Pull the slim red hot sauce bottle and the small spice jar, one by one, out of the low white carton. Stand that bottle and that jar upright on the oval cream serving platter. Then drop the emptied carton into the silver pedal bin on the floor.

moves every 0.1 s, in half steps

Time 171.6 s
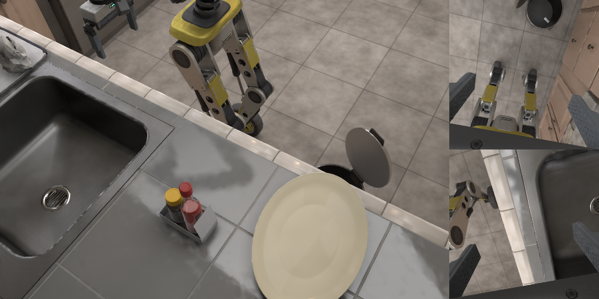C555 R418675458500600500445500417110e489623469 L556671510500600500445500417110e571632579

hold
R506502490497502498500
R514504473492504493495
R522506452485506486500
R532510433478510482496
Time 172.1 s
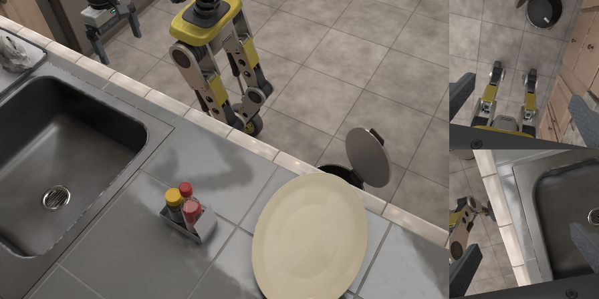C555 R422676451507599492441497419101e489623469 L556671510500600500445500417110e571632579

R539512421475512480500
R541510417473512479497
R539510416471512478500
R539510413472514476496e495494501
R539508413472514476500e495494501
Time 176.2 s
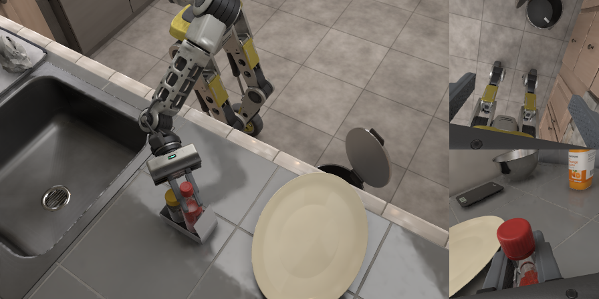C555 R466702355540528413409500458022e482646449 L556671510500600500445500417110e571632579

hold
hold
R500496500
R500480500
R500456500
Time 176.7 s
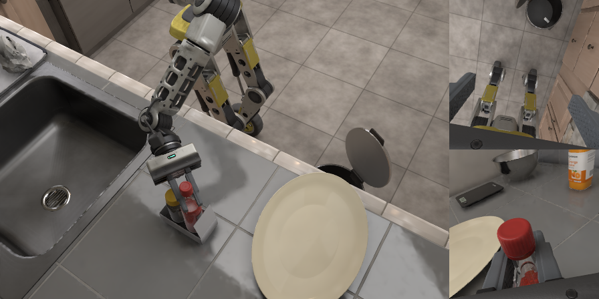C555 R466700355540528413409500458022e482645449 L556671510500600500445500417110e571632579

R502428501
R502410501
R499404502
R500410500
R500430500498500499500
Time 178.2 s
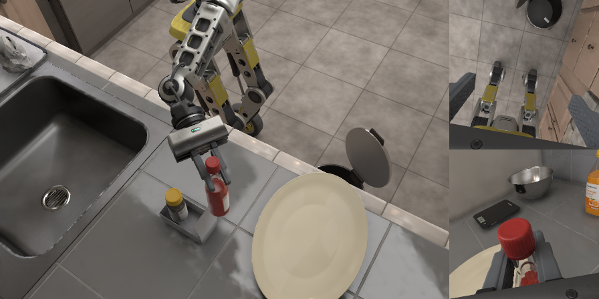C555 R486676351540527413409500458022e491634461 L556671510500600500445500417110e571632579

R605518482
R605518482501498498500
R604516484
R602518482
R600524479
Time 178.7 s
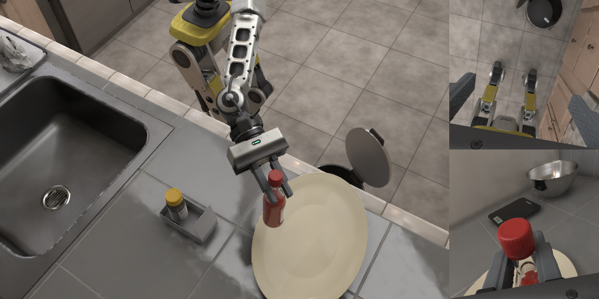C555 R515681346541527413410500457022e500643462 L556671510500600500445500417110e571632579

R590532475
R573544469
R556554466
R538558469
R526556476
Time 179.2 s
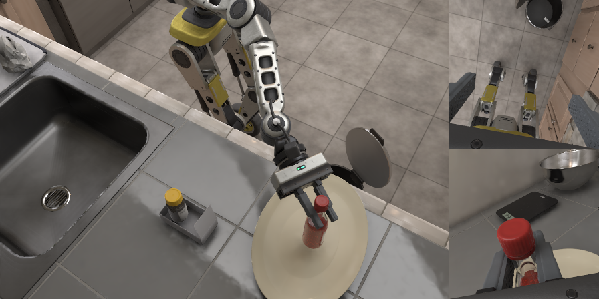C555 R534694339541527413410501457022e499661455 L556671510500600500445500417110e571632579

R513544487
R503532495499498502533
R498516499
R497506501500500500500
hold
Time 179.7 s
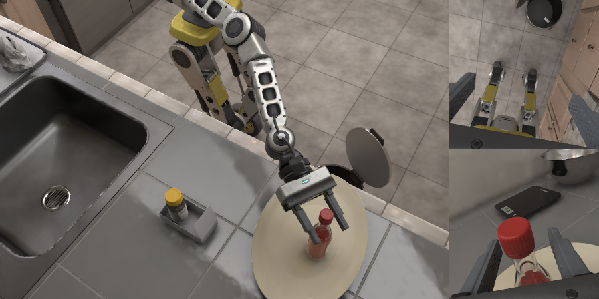C555 R536701337542527413410500457055e496669452 L556671510500600500445500417110e571632579

hold
hold
hold
hold
hold
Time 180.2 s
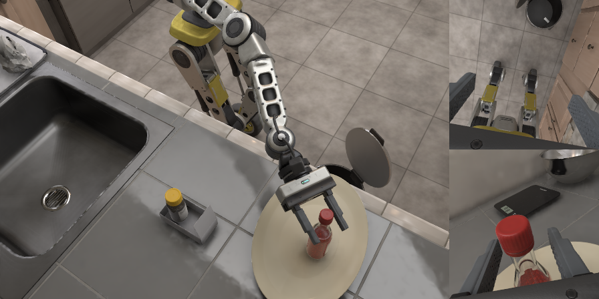C555 R536702337542527413410500457055e496669452 L556671510500600500445500417110e571632579

hold
hold
hold
hold
R494494513
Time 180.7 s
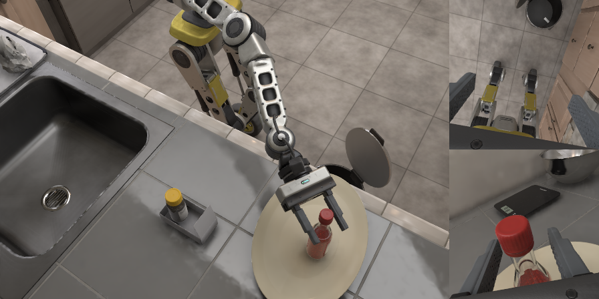C555 R536702337542527413410500457055e496669452 L556671510500600500445500417110e571632579

R486486531502500501503
R473476552
R455476562503504502504e558454563
R436484562508508502500e541450555
R422494558512510503504
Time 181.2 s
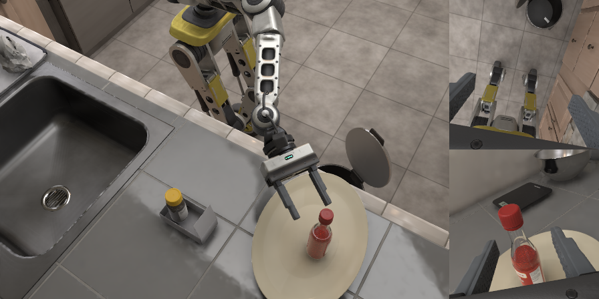C555 R526697350539531413409500459062e509657466 L556671510500600500445500417110e571632579

R410506551517512503500
R405512545520516505504
R402516541522516506500
R402516541521516508503
R401516540519516507500
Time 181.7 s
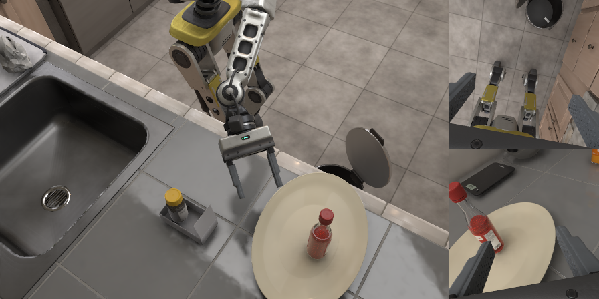C555 R500699363525547415404501472073e507643471 L556671510500600500445500417110e571632579

R401514540517514506503e473458495
R400516537516512505500
R401518536514510504500
R401518531512508503500
R402518530510508503500
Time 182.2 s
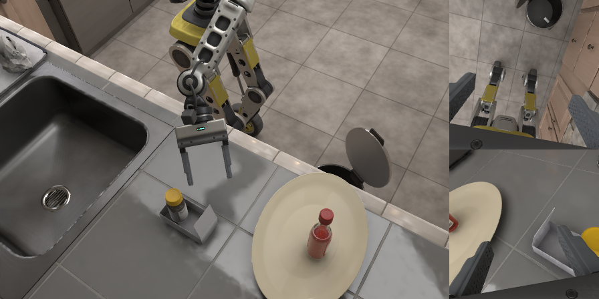C555 R472703372514559421401500483076e500635468 L556671510500600500445500417110e571632579

R407518525506506501500
R417516522502502501503
R435512514
R460510508502500501500e475498483
R482504503
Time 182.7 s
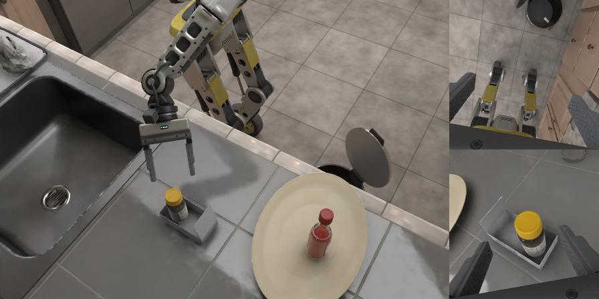C555 R452707377511562422401500485079e492636460 L556671510500600500445500417110e571632579

hold
R500500500
hold
R500500500
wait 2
R502512489
R504524479498502499495
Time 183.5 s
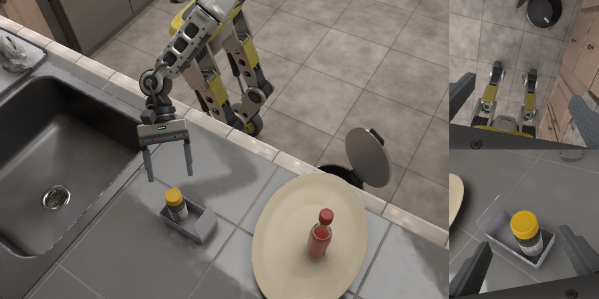C555 R452708377511562422401500485079e491636460 L556671510500600500445500417110e571632579

R503536469
R503540464
R504542463500500500497
R506542464500500500496
R504534470
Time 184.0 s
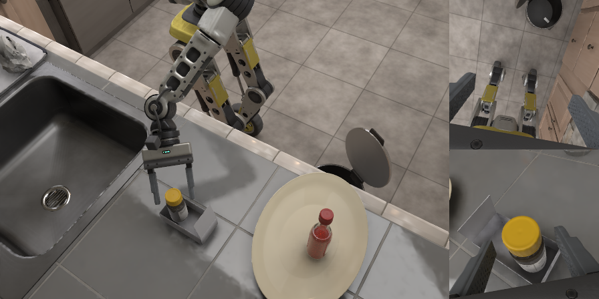C555 R453719367511561422401500486070e489646453 L556671510500600500445500417110e571632579

R501526479
R502512489
hold
hold
hold
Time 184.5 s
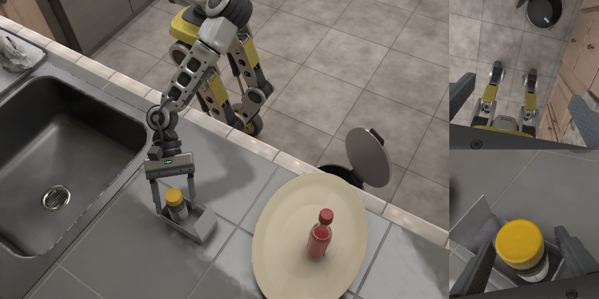C555 R453723364511561422401500486070e488649451 L556671510500600500445500417110e571632579

R500500500500500500460
R500500500500500500460
R500500500500500500460
R500500500500500500490
R500492500500500500490
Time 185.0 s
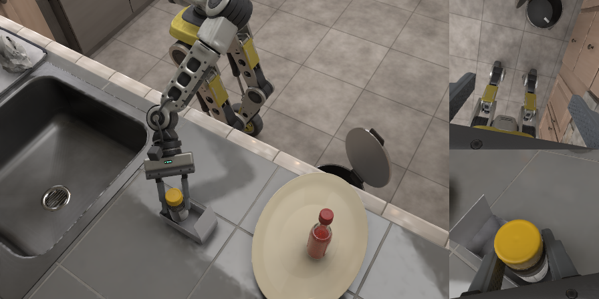C555 R453723364511561422401500486041e488649451 L556671510500600500445500417110e571632579

R500476500500500500490
R500454500
R499432502
R499420502
R500418500
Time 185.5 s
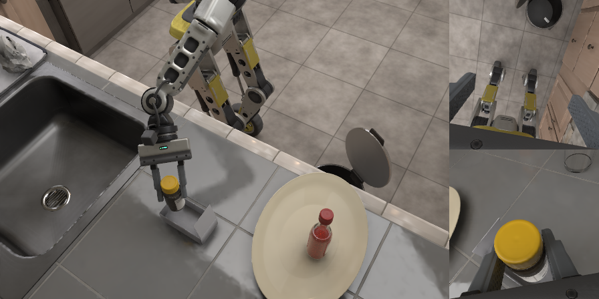C555 R453707364511561422401500486042e488639455 L556671510500600500445500417110e571632579

R500432500
R501450498
R501470498
hold
R500498500
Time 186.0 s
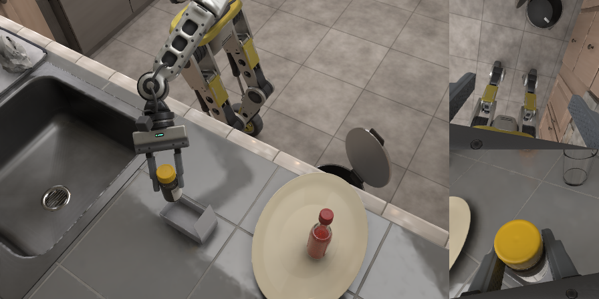C555 R453697364511561422401500486042e487632459 L556671510500600500445500417110e571632579

hold
hold
R519502500500496500500
R545504499500492500500
R575506496500490500500
R596508495500488500500
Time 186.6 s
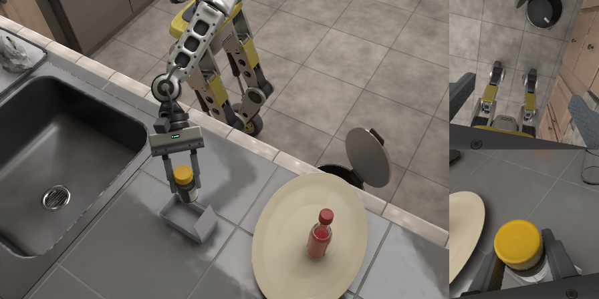C555 R465698364516561423402500480042e490633461 L556671510500600500445500417110e571632579

R608510496500484500500
R613510496500484500500e531508519
R614510497500484500500
R614510497500484500500
R614512494501484498500
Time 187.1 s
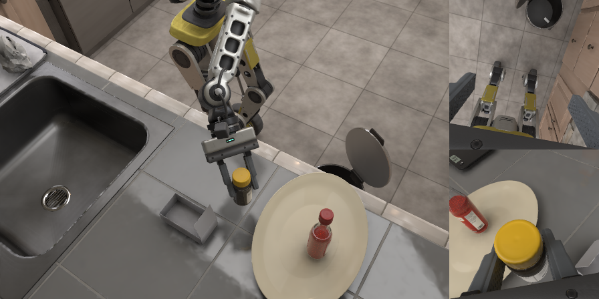C555 R497702363527562426406500466042e500637466 L556671510500600500445500417110e571632579

R614512494500484500500
R609516494500486500500
R602524490500486500500
R586538478
R565552470498496499500
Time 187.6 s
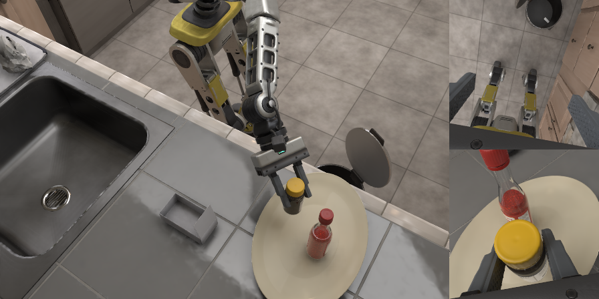C555 R524709359535562430410500455042e505646466 L556671510500600500445500417110e571632579

R547560473e504570474
R531558477e502570478
R516546486
R504534493500500500521
R501518498
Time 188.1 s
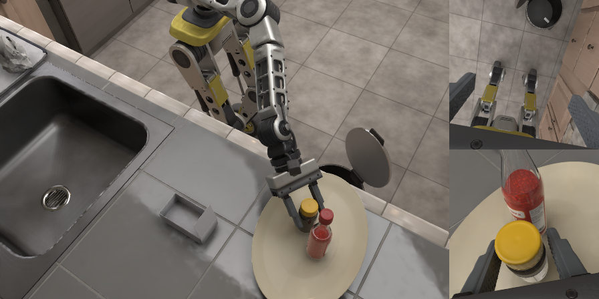C555 R531722355536561430411500455063e505661461 L556671510500600500445500417110e571632579

hold
hold
hold
hold
R493488512
R485474528500500500503
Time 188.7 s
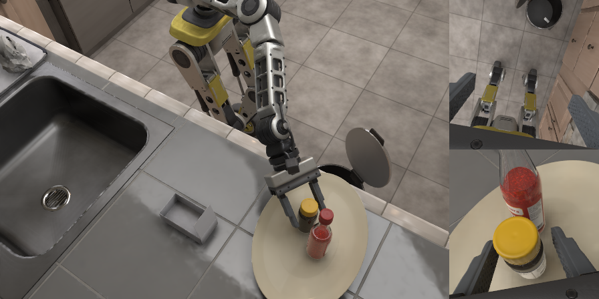C555 R529721357536562430411500455063e505660461 L556671510500600500445500417110e571632579

R476456546502498501500
R462450554503496502500
R440454548509492508500
R422464537515486514500
R412480521520480517500
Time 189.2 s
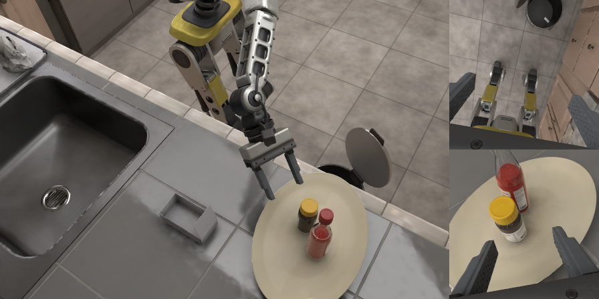C555 R514709369537569438415497447066e507645469 L556671510500600500445500417110e571632579

R409490508524478519500
R406496501524478519500
R406498501524478519504
R401502501524478519500
R398506499521478520507
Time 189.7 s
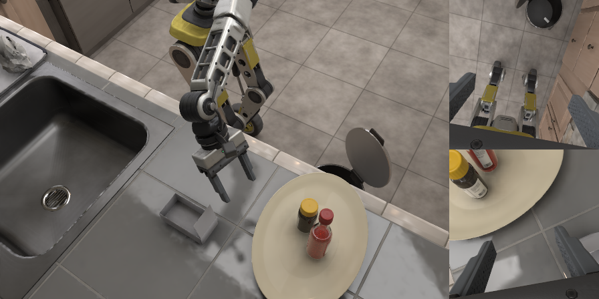C555 R488709369533587462429496430077e493642457 L556671510500600500445500417110e571632579

R395512495521480520500
R395516492520480517508
R397520491518482516500
R407522490517484515503
R431518491513488510500
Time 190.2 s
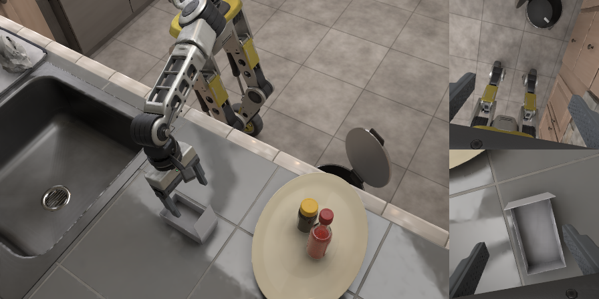C555 R461714366523596484443500418088e474651444 L556671510500600500445500417110e571632579

R455514494506492506500
R479506496502496504500
hold
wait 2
R500500500
R500502500500500500497
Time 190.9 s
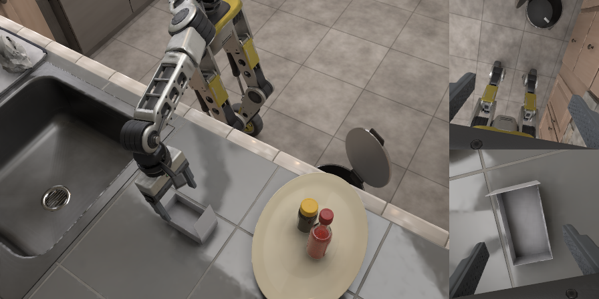C555 R456715366521597486445500416088e467654441 L556671510500600500445500417110e571632579

R501516498
R501532498498500499496
R500544500
R502550501500500500496
R502554501
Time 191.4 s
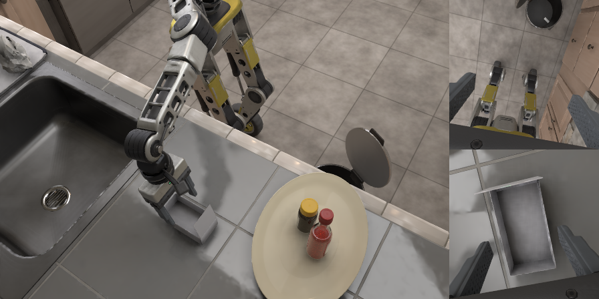C555 R457724366522597486445500416078e468659441 L556671510500600500445500417110e571632579

R501552498
R500544500
R500532500498500499500
R500518500
hold
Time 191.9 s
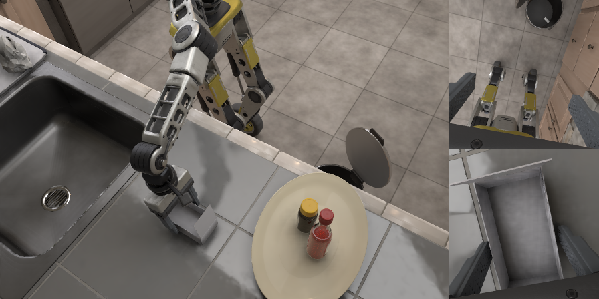C555 R457734365522596485445500416078e468664440 L556671510500600500445500417110e571632579

hold
hold
R500500500500500500497
R500500500500500500496
R500500500500500500497
hold
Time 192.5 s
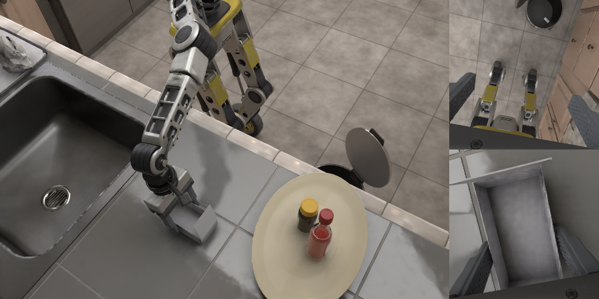C555 R457734365522596485445500416071e468664440 L556671510500600500445500417110e571632579

R500500500500500500497
hold
R500500500500500500497
hold
R500500500500500500497
hold
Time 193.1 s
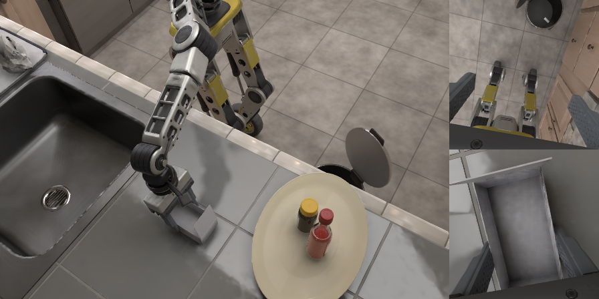C555 R457734365522596485445500416065e468664440 L556671510500600500445500417110e571632579

R500492500
R500476500
R500458500
R500442500
R500442500
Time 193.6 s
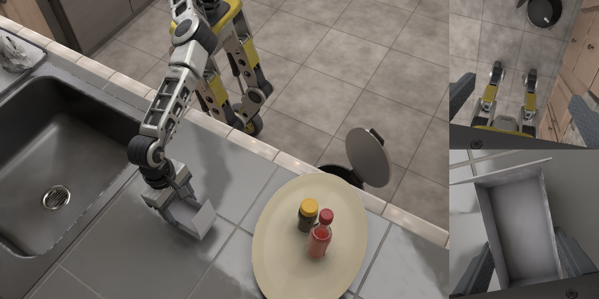C555 R457726365522596485445500416065e468660440 L556671510500600500445500417110e571632579

R502456501
R500474500
R500490500
hold
hold
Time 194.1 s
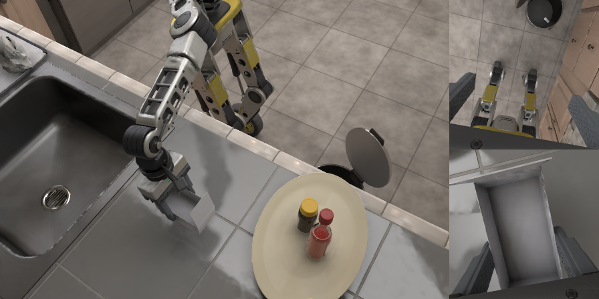C555 R457719365522596485445500416065e468656441 L556671510500600500445500417110e571632579

R516498512503498499500
R534496525508498498500
R557492542512496496500
R573492556515494495500
R584490565516492493500
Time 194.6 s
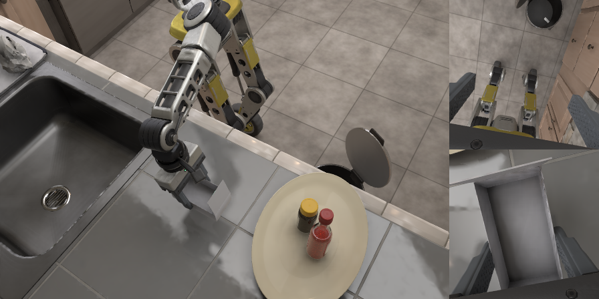C555 R468718374525597494448508415065e478652445 L556671510500600500445500417110e571632579

R588490567519492493500e553470532
R589492568519492493500
R590494567517492492500
R590496567517494492500
R590500567515494490500
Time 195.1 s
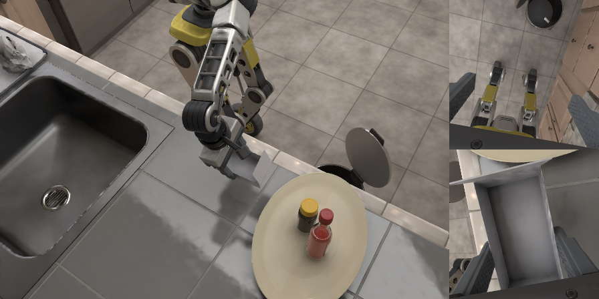C555 R490716392531595510455524414065e493646455 L556671510500600500445500417110e571632579

R590502564513494489500
R591504562514494488500
R592510561513496489500
R592516561512496488500
R590522560509496489500
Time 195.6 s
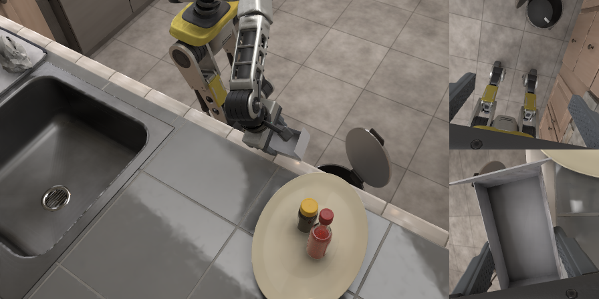C555 R518718412540588524463540416065e504645465 L556671510500600500445500417110e571632579

R588528556509498489500
R587538553507498488500
R583548548505496489500e533532530
R578556545501496491500e534540528
R573564545499496490500e533548530
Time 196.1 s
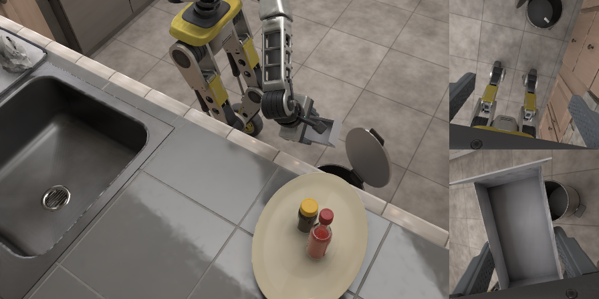C555 R541730426547583530469548418065e513652474 L556671510500600500445500417110e571632579

R568572542498496492500e532558529
R562580537497496493500
R555584536494494494500
R549586535492492493500
R546588535491492495500
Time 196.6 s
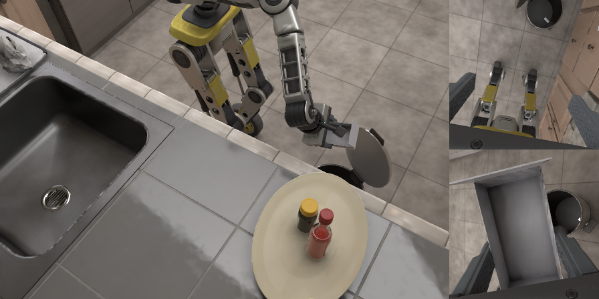C555 R558752437551580530477547414065e519667479 L556671510500600500445500417110e571632579

R542590535490492497500
R539592536489490495500e505574522
R537594539490490494500e501578526
R533594541487490494500e496570518
R532592540485492493500
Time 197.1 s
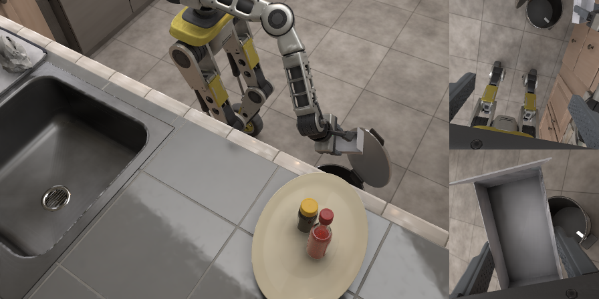C555 R568778448552581527488538409065e519687484 L556671510500600500445500417110e571632579

R531590542483492490500e489570519
R527590544482492487500e483574527
R524586545481492486500
R522576544479494485500
R515556533483498485500
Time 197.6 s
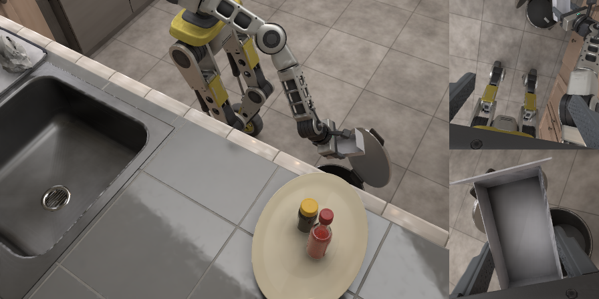C555 R576802461560578518498523403065e514706490 L556671510500600500445500417110e571632579

R508536521490498489500
R504518509494498494500
hold
hold
hold
R500502500 L500504500
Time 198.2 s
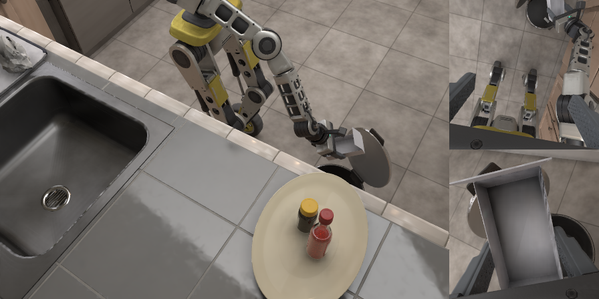C555 R577807464564575514501518402065e511710491 L556671510500600500445500417110e571632579

R500512500e501512503 L500512500e500512500
R500526500e503524502 L500526500e500526500
R500540500e502536501 L500538500e500538500
R501548498e497548498 L500548500e502546501
R500556500e487558494 L500556500e504550500
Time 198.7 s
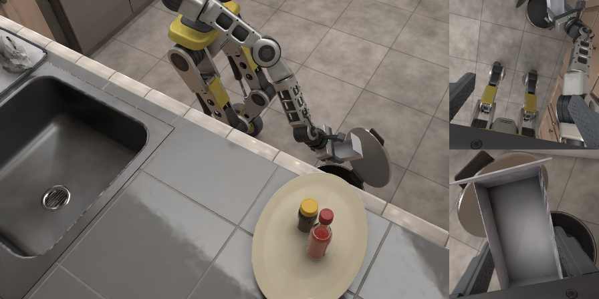C555 R577816464564575514500518402065e511719490 L556680510500600500445500417110e572640579

R500550500e492552498 L502550501e503546499
R498544499e498544499 L500544500e502542501
R500540500e500540500 L500540500e500540500
R500540500e502540501 L500540500e500540500
R500542500e502540501 L500542500e500542500
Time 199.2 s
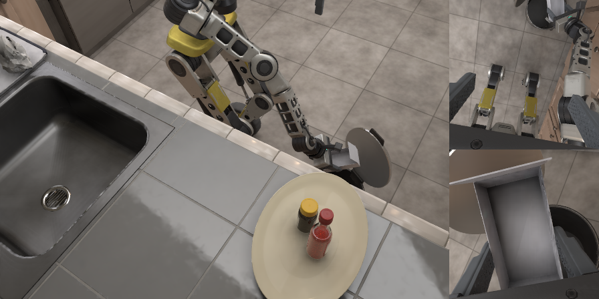C555 R577828464564575514501518402065e510732490 L556693510500600500445500417110e572652579

R502542501e502540501 L500542500e500542500
R501542498e502540501 L500540500e500542500
R500542500e502540501 L500540500e500542500
R500536500e507534504 L500538500e498540499
R500526500e514522508 L500528500e497534498
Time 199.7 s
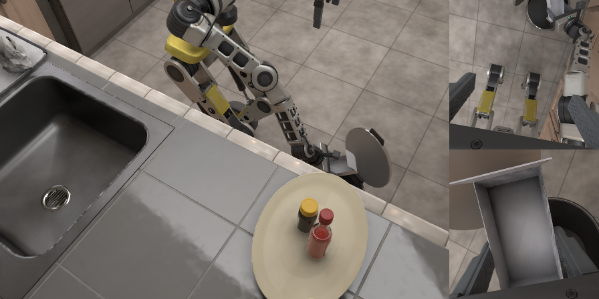C555 R577840464564575514500519402065e510743490 L556704510500600500445500417110e572664579

R501512498 L500512500
hold
R500500500
hold
hold
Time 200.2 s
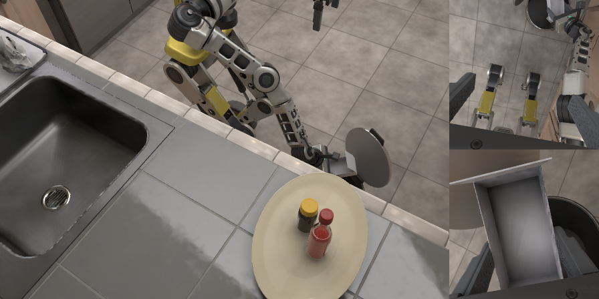C555 R577841464564575514501518402065e511745490 L556705510500600500445500417110e571666579

R500500500500500500532
hold
hold
hold
R500500500500500500504
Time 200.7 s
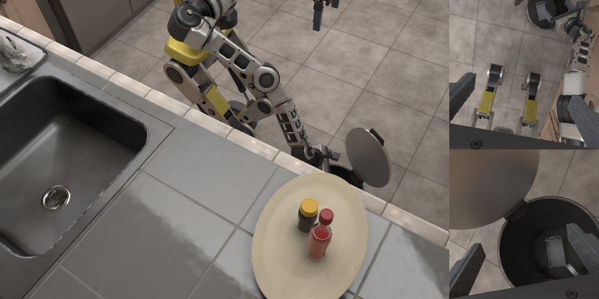C555 R577841464564575514501518402097e511744490 L556705510500600500445500417110e571666579

R498490496
R494476487502502501500
R488456477506504506500
R480438467511504509504
R476424459516506512500
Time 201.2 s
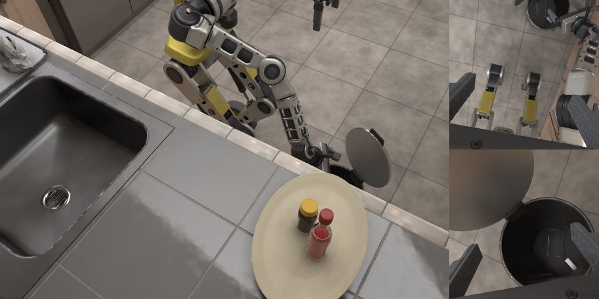C555 R574832459562577516498522403105e517735491 L556705510500600500445500417110e571666579

R475418457519508514500
R477420458519508514500
R477426460518508513500
R482442468514506511500
R487460478512504507500
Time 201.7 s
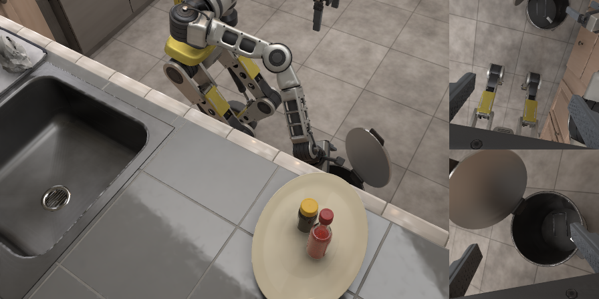C555 R568812448553581525487537408105e520721486 L556705510500600500445500417110e571666579

R493478489
hold
hold
hold
hold
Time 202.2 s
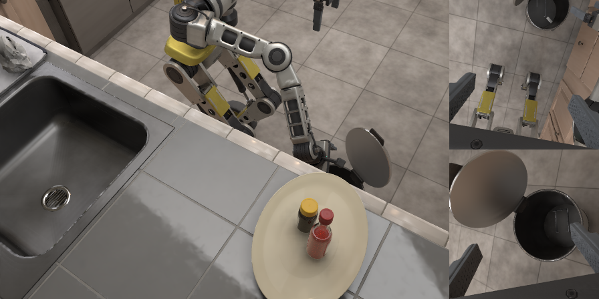C555 R567809446553581527485539409105e520720485 L556705510500600500445500417110e571666579

hold
hold
hold
hold
hold
